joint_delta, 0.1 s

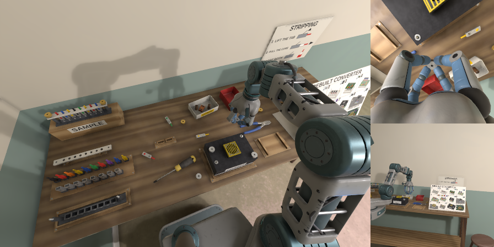R joints -34 -40 26 87 0 67 -26, 318 501 130, 0 1 -100, -17 99 1, 18, tips 0 -19 154, 18 0 155, 0 18 154, -19 0 154. Torso joints 578. Base. Head 70 58. Camera -36 228 696, 18 50 -85, 94 -34 0

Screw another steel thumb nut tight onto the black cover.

R538456488513499503228485t500517491i472500481m500472483r529500482 B500500500 E500500
